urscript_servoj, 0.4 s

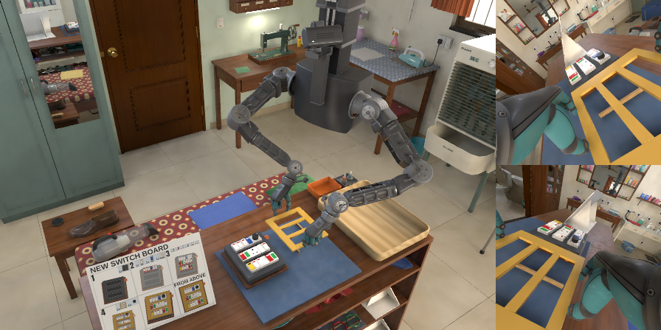R joints 76 8 -124 105 -154 78 -34, 400 54 92, 8 24 -97, 95 -31 0, 33, tips 13 14 125, 15 81 125, 6 44 75, -10 41 66. L joints 12 58 -42 110 32 -46 31, 471 271 92, -1 1 -100, -95 31 1, 33, tips 14 -13 124, 15 -80 125, 6 -43 74, -10 -40 66. Torso joints 504. Base. Camera 1585 868 1380, -62 -53 -58, -66 75 0
servoj([1.3279, 0.1325, -2.1710, 1.8308, -2.6803, 1.3607, -0.5976]) # right
rq_move(167) # right
set_thumb([0.013, 0.014, 0.125]) # right
set_index([0.015, 0.081, 0.125]) # right
set_middle([0.006, 0.044, 0.075]) # right
set_ring([-0.010, 0.041, 0.066]) # right
servoj([0.2063, 1.0154, -0.7323, 1.9235, 0.5616, -0.7945, 0.5356]) # left
rq_move(166) # left
set_thumb([0.014, -0.013, 0.124]) # left
set_index([0.015, -0.080, 0.125]) # left
set_middle([0.006, -0.043, 0.074]) # left
set_ring([-0.010, -0.040, 0.066]) # left
set_torso([0.504])
set_base([0.000, 0.000, 0.0000])

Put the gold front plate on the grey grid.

servoj([1.4066, 0.1968, -2.1363, 1.7006, -2.5995, 1.1749, -0.7553]) # right
set_thumb([0.020, 0.013, 0.123]) # right
set_index([0.016, 0.080, 0.125]) # right
servoj([0.4384, 0.8206, -0.7722, 1.7037, 0.6649, -0.8925, 0.3760]) # left
rq_move(168) # left
set_thumb([0.019, -0.013, 0.125]) # left
set_index([0.016, -0.080, 0.125]) # left
set_base([0.000, 0.000, -0.0002])
